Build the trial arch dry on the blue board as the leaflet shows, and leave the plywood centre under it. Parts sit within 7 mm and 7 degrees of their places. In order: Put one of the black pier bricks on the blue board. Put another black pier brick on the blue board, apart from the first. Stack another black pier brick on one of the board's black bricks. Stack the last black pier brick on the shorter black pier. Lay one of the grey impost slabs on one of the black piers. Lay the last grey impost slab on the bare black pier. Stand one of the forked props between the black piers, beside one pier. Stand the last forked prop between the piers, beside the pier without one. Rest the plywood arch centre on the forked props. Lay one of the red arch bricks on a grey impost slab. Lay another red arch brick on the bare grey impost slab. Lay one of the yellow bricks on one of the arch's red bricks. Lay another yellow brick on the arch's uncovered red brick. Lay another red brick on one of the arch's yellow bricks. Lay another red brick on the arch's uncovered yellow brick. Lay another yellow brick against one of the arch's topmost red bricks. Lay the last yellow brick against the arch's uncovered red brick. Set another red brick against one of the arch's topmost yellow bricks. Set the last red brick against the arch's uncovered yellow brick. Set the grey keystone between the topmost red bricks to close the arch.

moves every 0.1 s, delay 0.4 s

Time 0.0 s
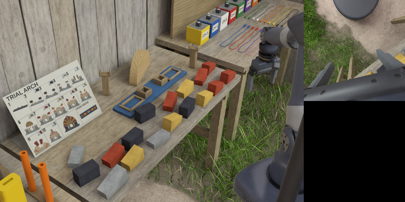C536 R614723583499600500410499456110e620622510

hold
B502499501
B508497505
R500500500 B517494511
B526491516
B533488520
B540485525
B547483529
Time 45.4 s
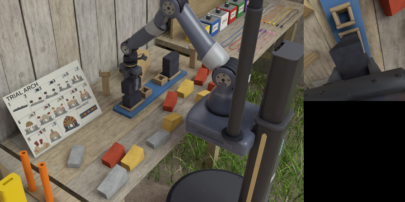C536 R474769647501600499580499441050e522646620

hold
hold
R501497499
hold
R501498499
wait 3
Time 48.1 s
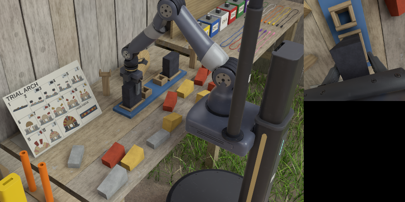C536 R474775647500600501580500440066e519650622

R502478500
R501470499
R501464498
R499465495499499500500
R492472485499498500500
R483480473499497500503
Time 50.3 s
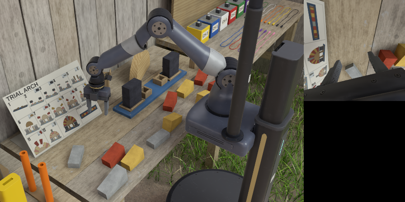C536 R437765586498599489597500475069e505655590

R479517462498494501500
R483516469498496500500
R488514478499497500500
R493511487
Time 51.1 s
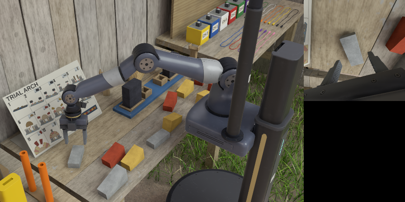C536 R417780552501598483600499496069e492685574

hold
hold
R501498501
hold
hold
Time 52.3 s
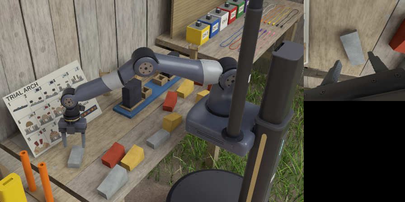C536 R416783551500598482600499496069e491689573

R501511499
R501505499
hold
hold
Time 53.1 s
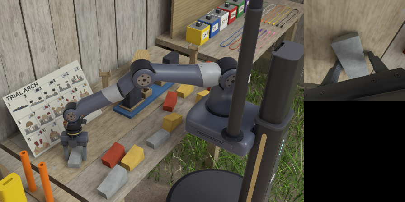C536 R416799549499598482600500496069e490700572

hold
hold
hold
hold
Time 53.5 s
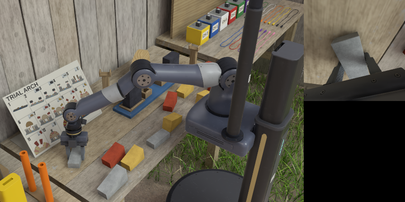C536 R416799549500598482600500496050e490700572

R501494500
R501488500
R503478504500501500500
R506470510
R511463519500503500500
R517462528500505500500
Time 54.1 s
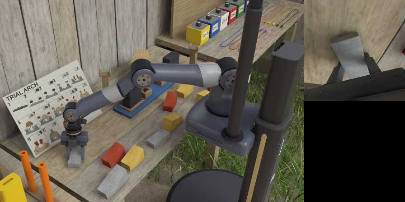C536 R416798549500598482600500496050e490700572

R521465535500507500500
R523469538500508500500
R525471540500508500500
R525474541500508500500
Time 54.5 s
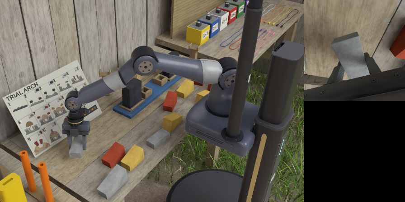C536 R419785555499598482600500492050e492687575

R525476543500508500500
R526477543501508500500
R526479543501508499500
R526481543500508499500
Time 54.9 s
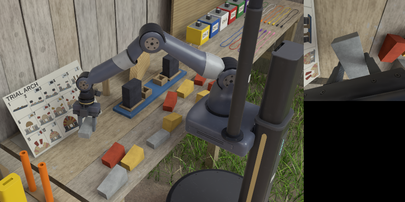C536 R429773572496598482598500480050e499666584

R526483544500508500500
R527484545500509500500
R527485545500509500500
R528486547500508500500
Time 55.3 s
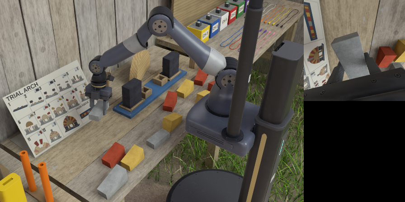C536 R440764591494598483595500468050e507653593

R528488547500508500500
R528490546500508500500
R527492545501508500500
R527494545501508500500
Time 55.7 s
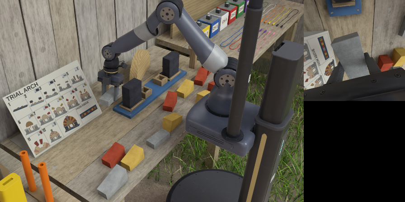C536 R452758610492598483590500456050e516645603

R525497541500506499500
R522500535500504499500
R516504525
R510506515
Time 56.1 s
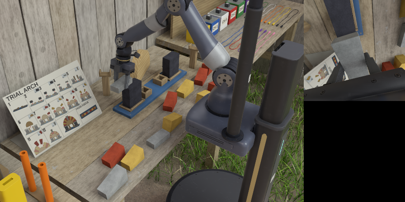C536 R464754630490598485584500445050e525640612

R504504507
hold
R501498500
hold
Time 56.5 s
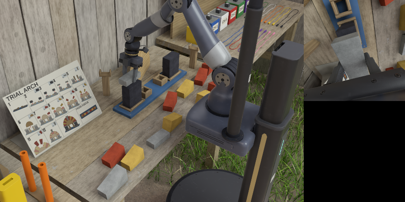C536 R472756644490598485581499441050e529640619

R501499500
R501503499500501501500
R501507499
R501508499
R501507500
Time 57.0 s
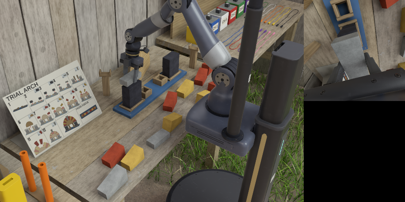C536 R472757645490598485581500441050e529640620

R501504500
R501502500
R501501500
hold
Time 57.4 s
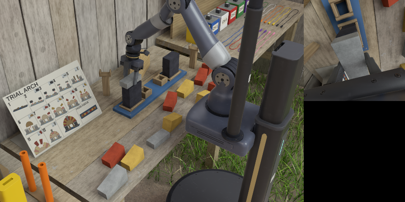C536 R472760645489598485580500440050e528642621

hold
hold
hold
R501500500500500500516
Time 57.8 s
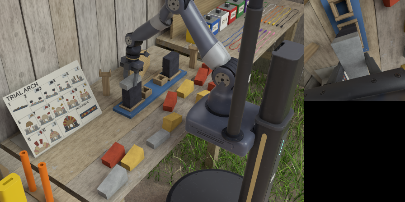C536 R472762645489598485580500440050e527643622

hold
hold
hold
hold
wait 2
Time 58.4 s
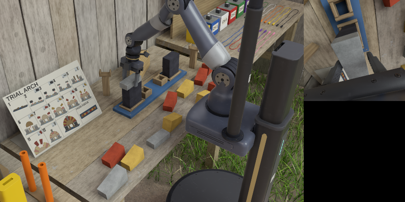C536 R472762645489598485580500440066e527643622

R501499499
hold
R501500499
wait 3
R502494500
R502488501
R503479503
R505472502
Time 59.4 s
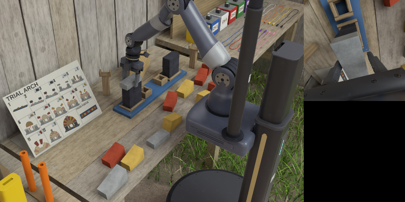C536 R472762644489598485580500440066e527643622

R508469496501500500500
R512471486502501499500
R517481472503501497500
R522492461504501496503
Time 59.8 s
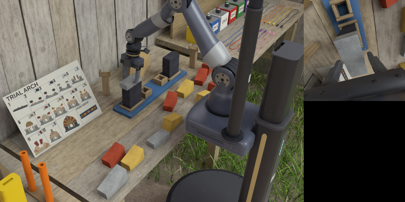C536 R473756645489598485580500440066e529640620

R524503455505501496500
R524510454505501496500
R523515455505502496500
R522518456505502496500
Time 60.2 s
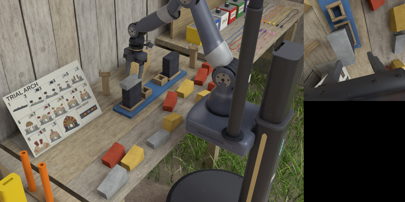C536 R478746637492599489580500440066e537632613

R521521457505501496500
R522524457505501496500
R521526459505502496500
R520528460505502495500
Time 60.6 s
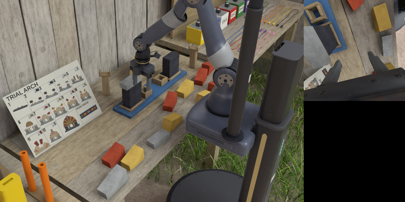C536 R489751617498600497578500437069e541627602

R519529462504502495500
R520531462504502496500
R517529468503501497500
R515528474502501497500
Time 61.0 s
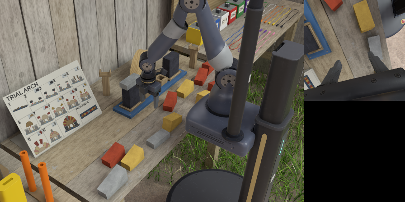C536 R498762598504600506577501436069e536629592

R510524483
R506517491500500500500
R503509497500500500500
hold
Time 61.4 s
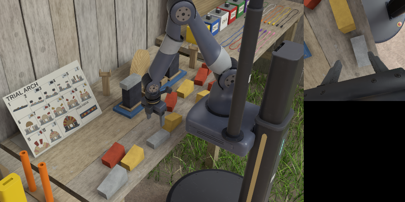C536 R505775583511599512576500435069e525635581

hold
hold
hold
hold
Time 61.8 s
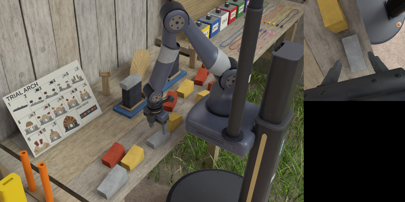C536 R508781580512598513575500434069e519641576

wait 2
R501509502
R501519504
R502527504
R503530504
R504526503
R503518502
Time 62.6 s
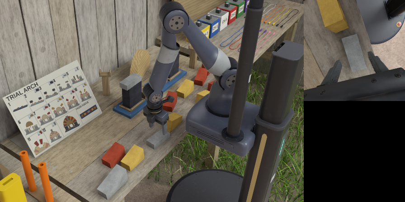C536 R508783580512598513575500434069e518642576

R502512502
R500507501
hold
hold
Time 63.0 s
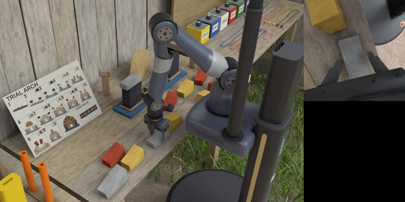C536 R508795581512598513575499434069e508653575

R501499501500500500472
hold
hold
hold
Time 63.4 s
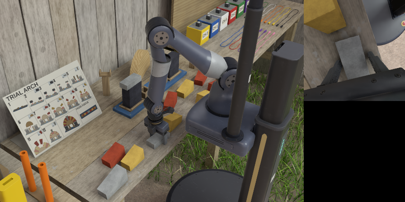C536 R508798582512598513575500434069e505656575

hold
hold
hold
hold
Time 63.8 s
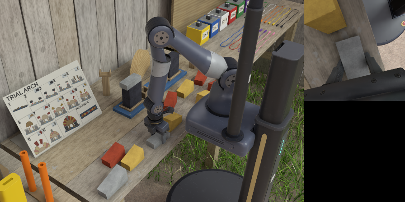C536 R509798582512598513575499434050e506656575

R501495500
R501489500
R501478500
R501469503
R502465512
R503464524
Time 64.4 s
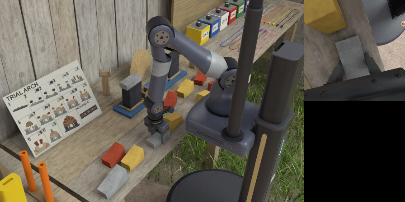C536 R509797582512598513575499434050e506656575

R505466536
R507471543501499501500
R508474548
R507476550500499500500
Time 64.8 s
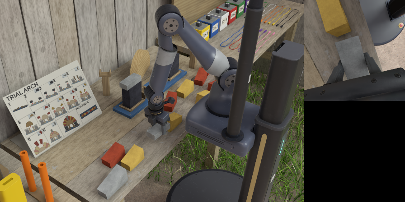C536 R509784585512598513575499434050e514645578

R508479550500499499500
R508481551501499500500
R508483552501499500500
R508484553501499500500
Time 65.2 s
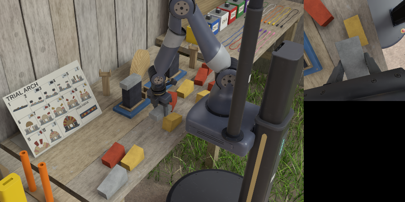C536 R512772604511599513576500435050e527634592

R508485552501499500500
R508486553
R507487553500499500500
R507488553
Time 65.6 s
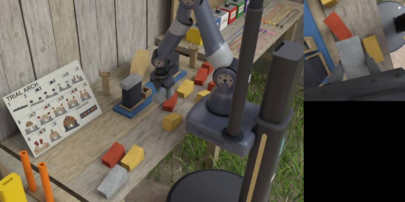C536 R515765626511599512577500436050e538630604

R508489554501499500500
R508490553
R508491554501499500500
R508492553500498500500
